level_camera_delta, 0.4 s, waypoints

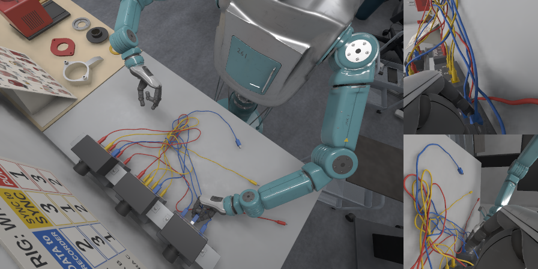R -175 631 366, -22 72 -66, 95 0 -32, 14, tips 15 26 124, 16 68 125, 7 43 74. L 12 777 -24, -51 60 -61, 77 1 -64, 1, tips 16 -36 124, 16 -59 125, 7 -45 63. Base. Camera 809, 4 93 37, 100 -4 0

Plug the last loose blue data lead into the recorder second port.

R500500500500500500499t500500500i500500500m500500500 L496498494497503497499t505462479i508536479m500500500 B500500500
